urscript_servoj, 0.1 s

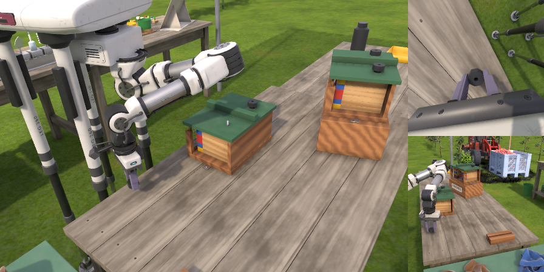R joints -9 108 91 142 80 75 -8, 379 -265 50, 0 0 -100, -83 56 0, 33. Torso joints 570. Base. Camera 905 -844 672, -36 77 -53, 91 40 -5
servoj([-0.1618, 1.8834, 1.5946, 2.4842, 1.3982, 1.3099, -0.1334])
rq_move(180)
set_torso([0.570])
set_base([0.000, 0.000, 0.0000])

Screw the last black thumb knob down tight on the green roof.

servoj([-0.2830, 1.8726, 1.5228, 2.4802, 1.3496, 1.3634, -0.4024])
rq_move(252)
